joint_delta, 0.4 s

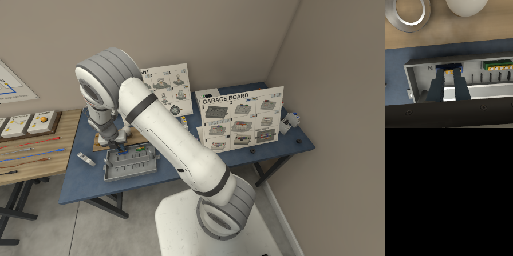R joints -38 45 101 0 33 44, 495 335 50, 1 1 -100, -12 -99 -1, 14. Torso joints 535. Base. Head -19 53. Camera -6 126 758, 57 -20 -80, -33 -94 0

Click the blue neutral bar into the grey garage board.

R498508496495500506499
